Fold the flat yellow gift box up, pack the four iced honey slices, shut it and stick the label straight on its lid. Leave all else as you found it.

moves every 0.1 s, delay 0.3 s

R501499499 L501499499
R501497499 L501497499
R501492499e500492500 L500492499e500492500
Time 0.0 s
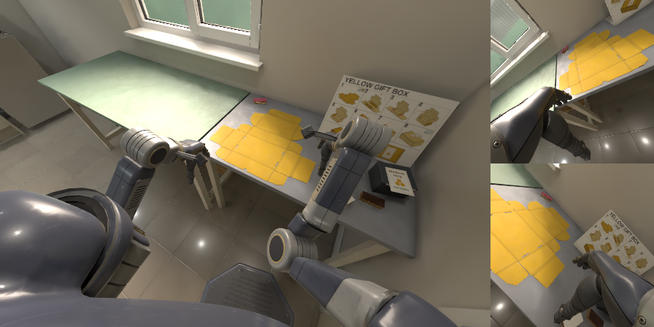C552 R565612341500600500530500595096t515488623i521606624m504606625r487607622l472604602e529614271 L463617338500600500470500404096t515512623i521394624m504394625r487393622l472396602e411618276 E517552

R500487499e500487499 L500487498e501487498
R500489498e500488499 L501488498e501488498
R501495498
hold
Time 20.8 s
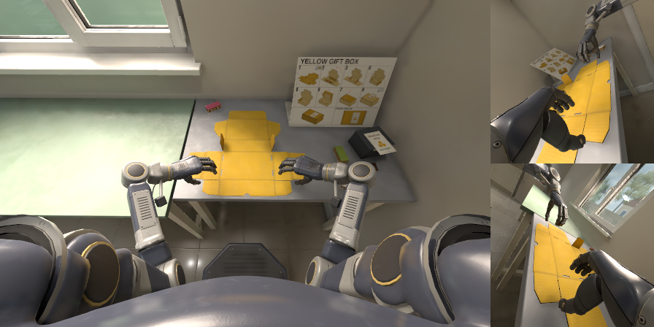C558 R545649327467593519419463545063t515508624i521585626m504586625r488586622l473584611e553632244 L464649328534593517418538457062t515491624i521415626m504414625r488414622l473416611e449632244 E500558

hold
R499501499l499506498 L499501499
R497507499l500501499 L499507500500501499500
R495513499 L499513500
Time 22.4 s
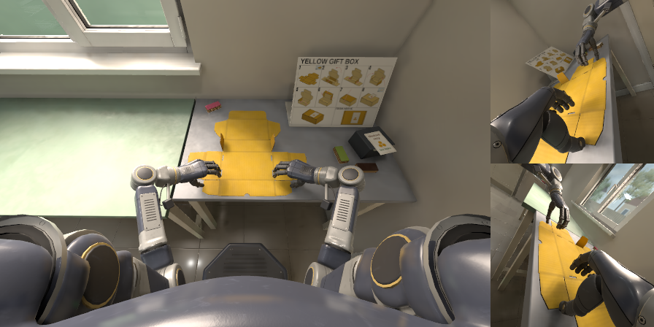C558 R540654326468593518419463545066t513505624i521585626m504586625r488586622l473584611e551632240 L467654328533593517417537458065t513495624i521415626m504414625r488414622l473416611e450632241 E500558

R495484499t504509500l500500499 L505484499t504492500
R492483499t504509500l499504499 L508483499t505491500
R489483499t504510500 L511482499t505490500
R487483499t505511500 L513483498
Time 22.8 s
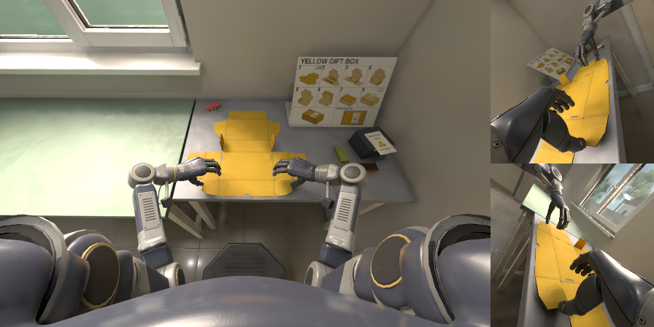C558 R539649326468593518419463545066t514504625i521585626m504586625r488586622l474584611e551632241 L467649328533593517417537458066t513496624i521415626m504414625r488414622l473416611e450632242 E500558

R484486499l500500499 L516486498t505489500
R486489499t505511500l500501499 L514489499t505490500
R503494499l500500499 L497494500t506490500l500501500
R521500499l499504499 L479500500t505492500l499496499
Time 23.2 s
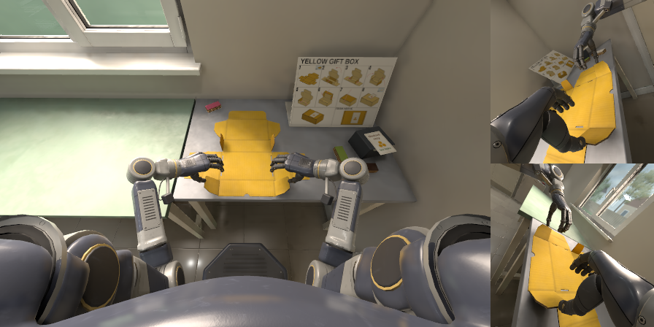C558 R535642327468593518418464545065t514506624i521585626m504586625r488586622l473586610e552632242 L472642328533593517417537458064t514494624i521415626m504414625r488414622l473416611e449632243 E500558

R527512499t499499500 L473512499t500501500
R523524499t497494500 L477524499t497506500l499494498
R513528499t497493500l500500499 L487529499t496507500l500499499
R503526499l500500499 L496526499
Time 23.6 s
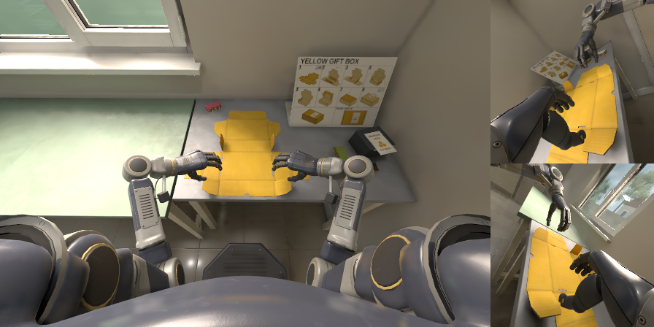C558 R539641326468593518419463545055t519516624i521585626m504586625r488586622l473584611e553632243 L468640328534593517417538458055t519484624i521415626m504414625r488414622l473416611e449632244 E500558

R500516499l500500499 L500515499l500501500
Rl499505498 L501505499l499495498
hold
L500499499
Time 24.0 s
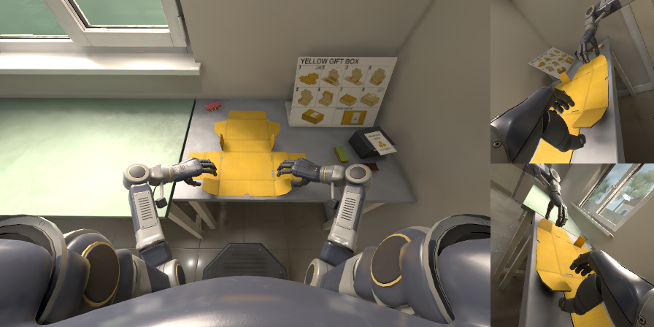C558 R543652326467593518419463545062t516509624i521585626m504586625r488586622l474583611e552632242 L463652328534593517418538458061t515491624i521415626m504414625r488414622l474417611e450632243 E500558

R499500499 L500499499
R495501499l500499500 L504500499l500501500
R492502499l499504499 L508502499500500501500l499496499
R489501499 L511501499
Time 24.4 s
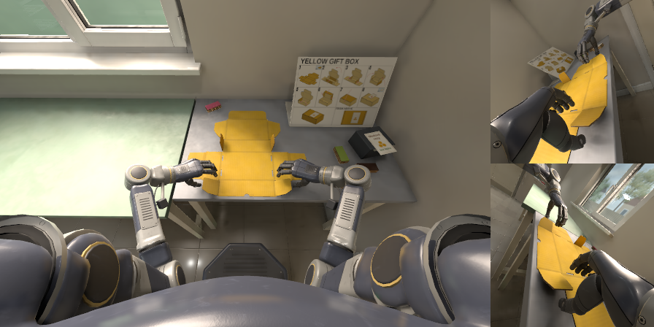C558 R544653326467593518419463545062t516509624i521585626m504586625r488586622l474584611e552632242 L463653328534593517417538458062t515491624i521415626m504414625r488414622l474416611e450632243 E500558

R488498499 L512498499
R487490499l500501499 L513490499l500499499
R487482499501500502500l500501499 L513482499501500499500l500499499
R487479498504500507500l500500499 L513479498504500493500l500500499
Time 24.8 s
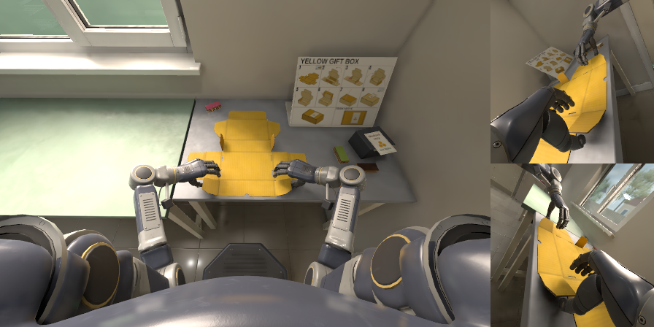C558 R540653326467593518419463545062t516509624i521585626m504586625r488586622l473586610e551632240 L467653327533593517417537458062t515491624i521415626m504414625r488414622l473414610e450632241 E500558

R486480497507500513500l500499500 L514480497507500486500l499496499
R484483496508500516500l499504499 L516483496508500484500
R481487496509500516500t500501500 L519487496508500484500
R479493497509500515500 L521493496508500484500t501498501l500500499
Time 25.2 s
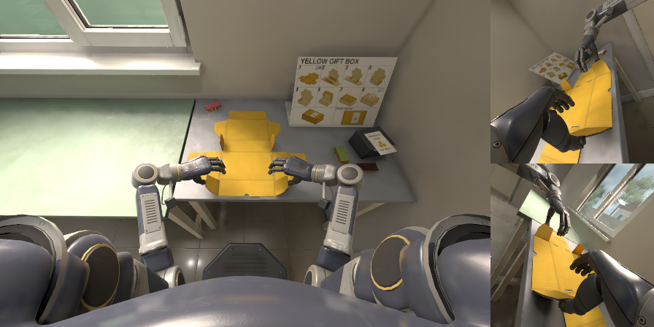C558 R534646326461589522422455543063t515508624i521585626m504586625r488586622l474583611e550632239 L473646327540590520420544460063t515492624i521415626m504414625r488414622l474417611e450632240 E500558

R478500497507500514500l500500499 L522500496507500486500l500499499
R478507498504500509500l500500499 L522508497504500492500l500500499
R478512498l500500499e493498492 L522513498l499496499
R483515499t501502501l499505498 L517515499t501498500
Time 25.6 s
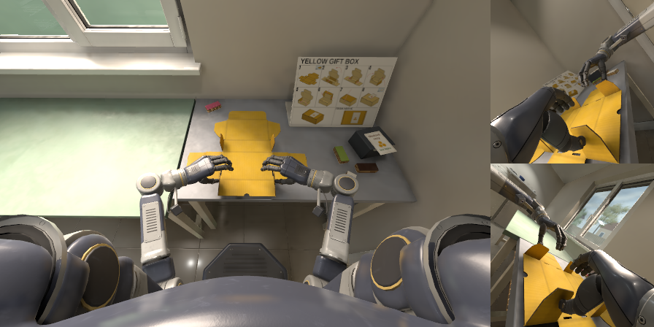C558 R524641326442574532435433536064t514507624i521585626m504586625r488586622l473585610e547631234 L482641326559575530433567466063t514493624i521415626m504414625r488414622l473415610e452631234 E500558

R489516499l498506498 L511515499
R494513499t501502500 L506512499l500500499
R496508499 L504509499l500500499
Ll499497499
